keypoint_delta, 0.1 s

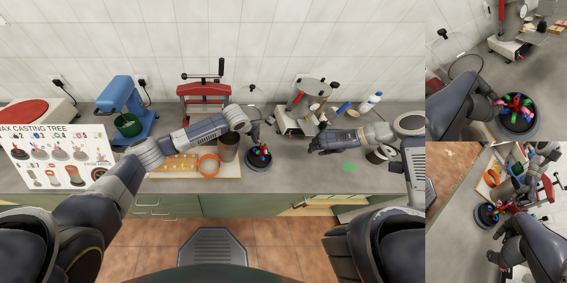R 406 469 303, 4 97 23, -98 -1 20, 13, tips 15 27 125, 15 67 125, 6 43 74, -10 40 66, -22 39 59. L 198 504 390, 35 92 -21, -40 -6 -92, 0, tips 15 -38 124, 17 -50 125, 6 -44 67, -10 -41 60, -22 -41 54. Base. Head 0 53. Camera 641, 0 80 61, 100 0 0

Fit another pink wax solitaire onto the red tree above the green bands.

R500500500505500499496500501t500499500i500500500m500500500r500500500l500500500 L503505499499498494503499503t501494498i502505498m500500500r500500500l500500500 E500500
